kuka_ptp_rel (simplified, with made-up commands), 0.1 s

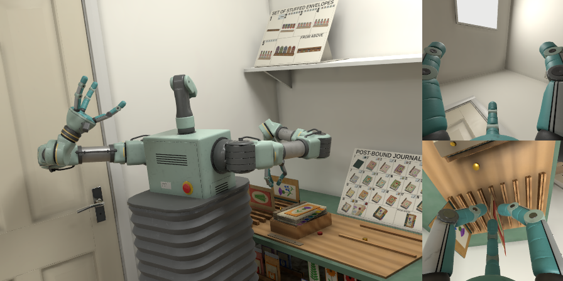R joints 83 19 -80 99 -137 116 100, 492 -29 176, 7 6 -100, -51 86 2, 21, tips 0 -19 146, 15 9 146, -16 9 146. L joints 83 142 82 106 -82 86 -95, -262 80 680, 53 -39 75, 43 -64 -64, 142, tips 0 82 147, 71 -41 147, -71 -41 147. Torso joints 403. Base. Camera -1237 -1199 756, 74 64 -17, 64 -76 -11

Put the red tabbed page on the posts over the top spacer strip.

R: PTP_REL {A1 1.51, A2 -2.21, A3 -0.58, A4 -3.53, A5 2.60, A6 -2.05, A7 -9.46}
R: GRIP(10.5)
R: SET_index({index_x 1.3, index_y 1.0, index_z 1.0})
R: SET_middle({middle_x -1.7, middle_y 0.5, middle_z 0.9})
